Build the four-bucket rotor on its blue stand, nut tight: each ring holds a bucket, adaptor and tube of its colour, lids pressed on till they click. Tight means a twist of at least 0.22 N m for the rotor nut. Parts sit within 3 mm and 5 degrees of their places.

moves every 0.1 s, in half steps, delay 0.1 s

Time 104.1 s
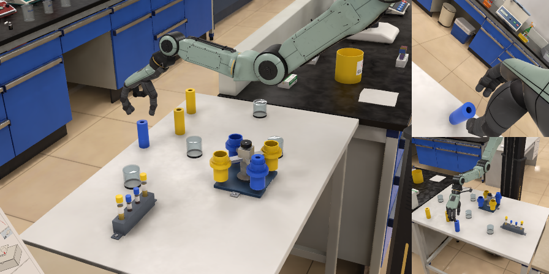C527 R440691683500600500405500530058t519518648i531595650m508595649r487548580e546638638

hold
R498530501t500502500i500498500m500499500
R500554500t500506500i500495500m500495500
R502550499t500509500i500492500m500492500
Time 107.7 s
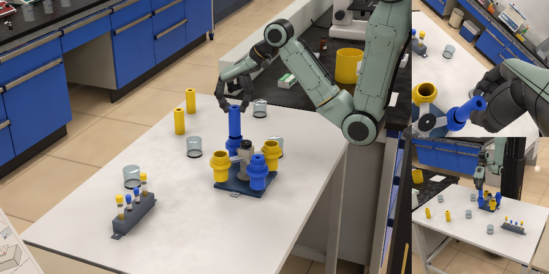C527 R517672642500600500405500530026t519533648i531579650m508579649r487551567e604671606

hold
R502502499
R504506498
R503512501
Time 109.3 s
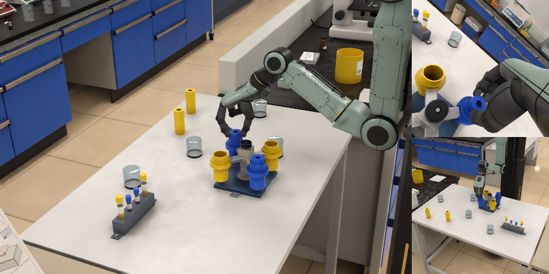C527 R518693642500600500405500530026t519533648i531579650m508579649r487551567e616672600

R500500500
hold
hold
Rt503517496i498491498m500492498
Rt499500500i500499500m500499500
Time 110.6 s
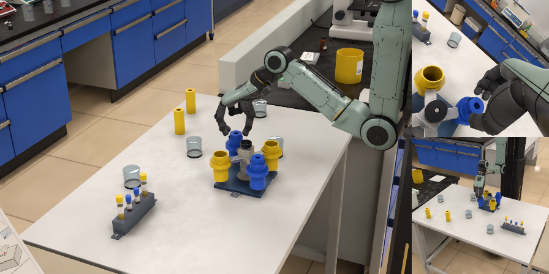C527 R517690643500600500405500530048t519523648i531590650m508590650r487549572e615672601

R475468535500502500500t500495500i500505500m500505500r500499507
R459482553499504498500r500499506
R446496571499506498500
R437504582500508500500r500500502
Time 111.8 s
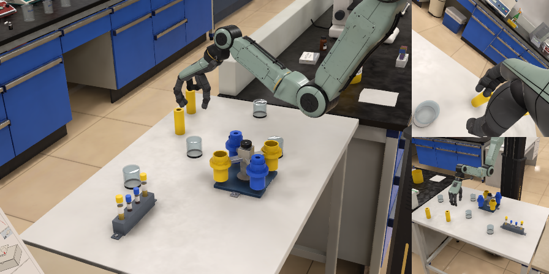C527 R480688691501600499409501542058t519518648i531595650m508595650r487548580e573658633

R446514575503508501500
R455520562
R470526539502504504500
R485528519
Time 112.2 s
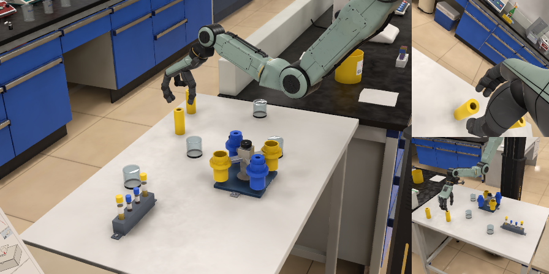C527 R470692705501600499411502546058t519518648i531595650m508595650r487548580e564650642

R496520506
R500508500503500501500
hold
hold
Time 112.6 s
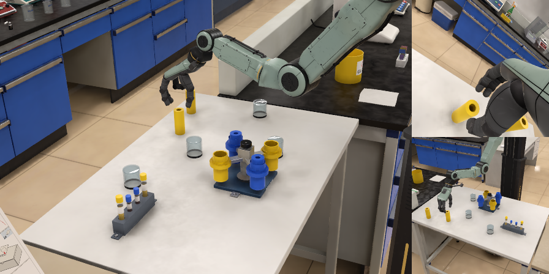C527 R470695706501600500411501546058t519518648i531595650m508595650r487548580e564650642

R500518500t501502501i500498500m500499501
R501534502t501505501i500495500m500495501
R500532500t500508500i500491500m500492500
R500520500t500510500i500489500m500490500
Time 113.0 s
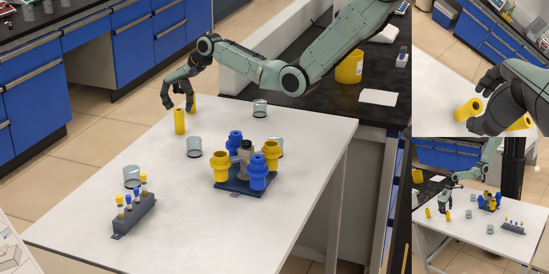C527 R470700706501600500411501546052t520521649i531591650m508592650r487548580e564650642

R502512499t500511500i500489500m500489500
R500506500t500510500i500489500m500489500
R500502500t500510500m500489500
Rt500500499i500498499m500499499
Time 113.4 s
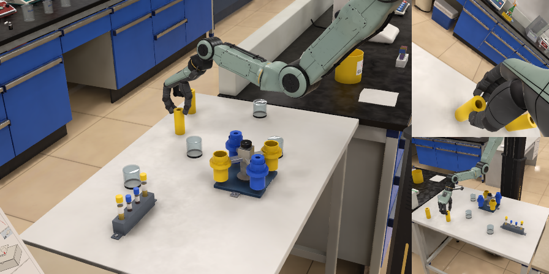C527 R470702706500600500411500546030t519530649i531579651m508580651r487548580e565650642

Rt501514496i499494498m500495497r500500498
Rt503527491i498488496m500489494r500500496
R500496500t504536487i497483494m499484493
R503476496i497482494r500500496
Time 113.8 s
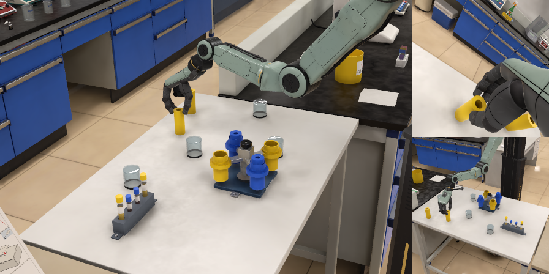C527 R470702706500600500411500546027t520533648i531579650m508579650r487548576e565650642

R504452489i497481494m499483493r500500497
R510442471500498500500r500500497
R520444450500496500500r500501497
R528452429500496500500
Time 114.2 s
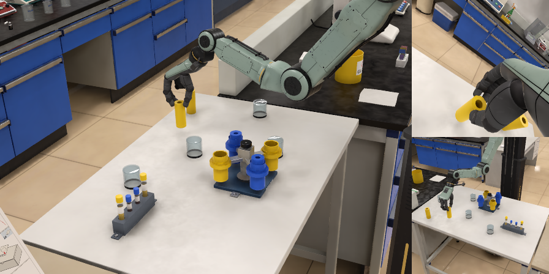C527 R472692701500600500411500546027t519533648i531579650m507579650r487549573e566652640

R531462414499496498500r500501497
R535470407499494498500
R536472405497494499500r500501497
R538474404497494499500
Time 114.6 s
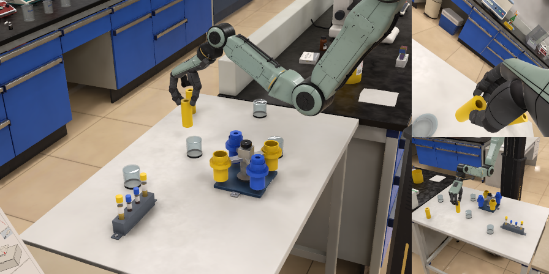C527 R479684683499600501410499543027t519533648i531579650m507579650r487550570e573659630

R538476404499494498500
R537476402499494498500r500501499
R537476402497494499500
R535474403496494497500
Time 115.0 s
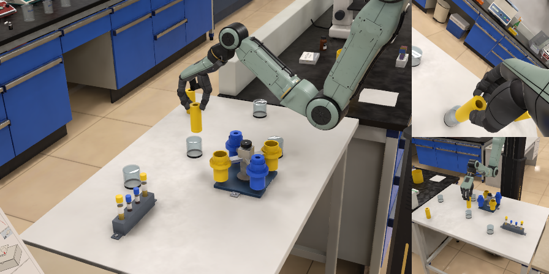C527 R489678659499600501408499538027t519533648i531579650m507579650r487551568e584666617

R536474405498494496500
R538476404499494498500
R538476404497494499500
R538474404497492499500
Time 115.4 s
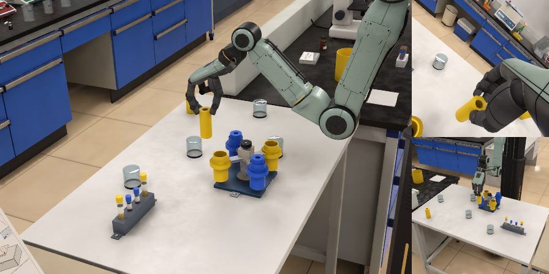C527 R497672638499600501406499535027t519533648i531579650m507579650r487551568e591669609

R535476407
R530486416499494498500
R524496430
R517512454
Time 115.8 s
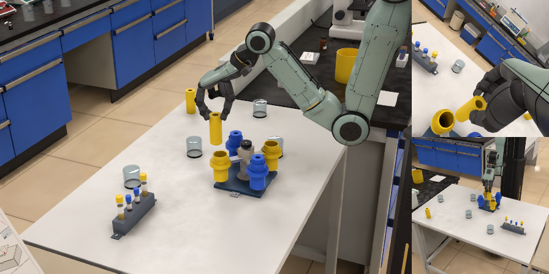C527 R504669620500600501405499531027t519533648i531579650m507579650r487551567e597670604

R510522475497498499500
R504516489
hold
R500500500
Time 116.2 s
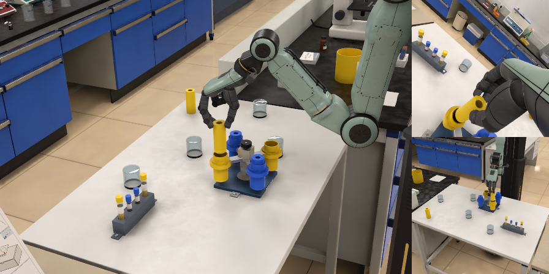C527 R506672616500600500405500530027t519533648i531579650m508579650r487551567e600671603

hold
R500500500
R501504497
R500508496
R501514497
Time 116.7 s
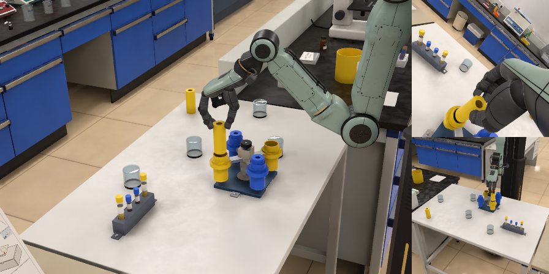C527 R506673616500600500405500530027t519533648i531579650m508579650r487551567e601671603

R500518500
R500526500
R500534500
R501538502
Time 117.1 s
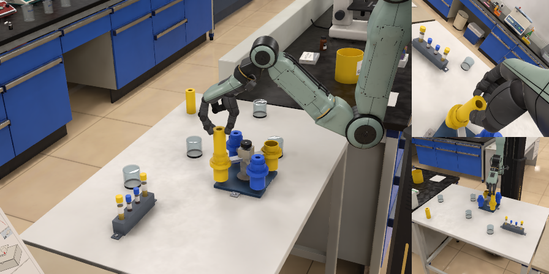C527 R505678616500600500405500530027t519533648i531579650m508579650r487551567e604671603

R501536502
R503538501
R503538501
R500536500
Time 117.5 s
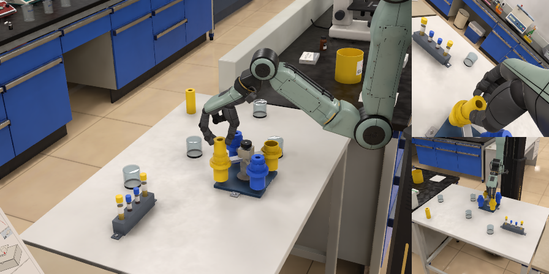C527 R506687616500600500405500530027t519533648i531579650m508579650r487551567e610672602

R500534500
R501526502
R501516502
R502508499
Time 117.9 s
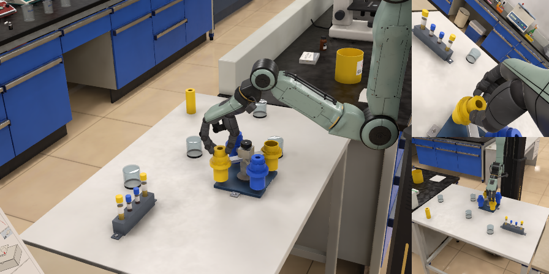C527 R506693616500600500405500530027t519533648i531579650m508579650r487551567e613672602

hold
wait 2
Rt501518495i499490497m500492497
R500500500t500501500i500499500m500499500
Rt500499500i500501500m500501500
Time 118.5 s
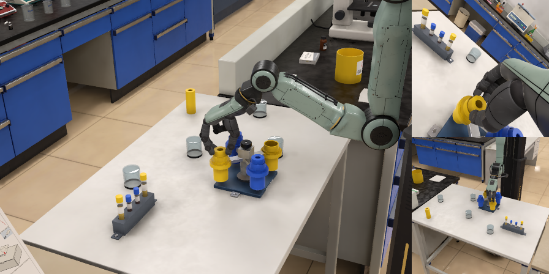C527 R506693616500600500405500530027t519532648i531579650m508579650r487551567e614672601

hold
Rt500500499i500501500m500501500
R500498500i500501500m500501500
R500492500t500496500i500505500m500506500r500500501
R498484501t500493500i499509499m500510500r500498506
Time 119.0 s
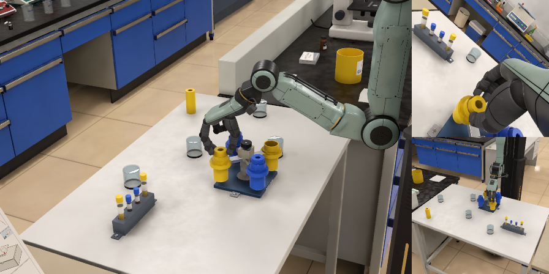C527 R506693616500600500405500530032t519530648i531581650m508581650r487551567e614672602

R495472498i499507500m500508500r500499506
R488464495500498500500t500497500i500503500m501503500r500499506
R469468486500496500500m501499500r500499506
R448478476500496500500t500501501i500499500r500499505
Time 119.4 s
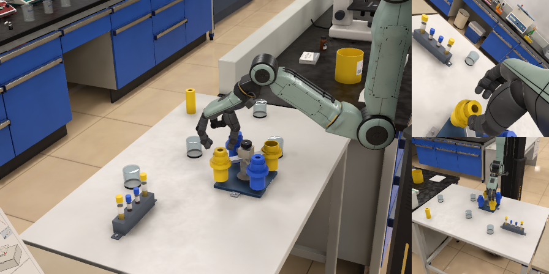C527 R505688615500600500405500530046t519523648i531589650m508589650r487550574e610672602

R431488467500494500500m500499500r500499504
R419496462500492500500
R414500460500492500500
R414502460500492500500
